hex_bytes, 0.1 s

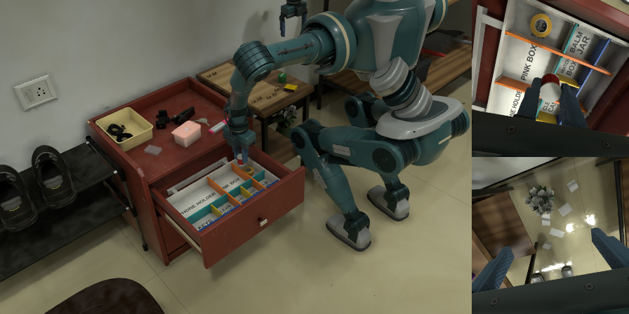R 208 788 1839, 1 100 0, 83 0 55, 110. L -45 937 1134, 0 100 1, 74 0 -67, 26. Base. Camera 1386, -4 64 77, 100 7 0

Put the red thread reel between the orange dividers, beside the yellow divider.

8008008008008008000007348B38AB7FF80288AD99800800800
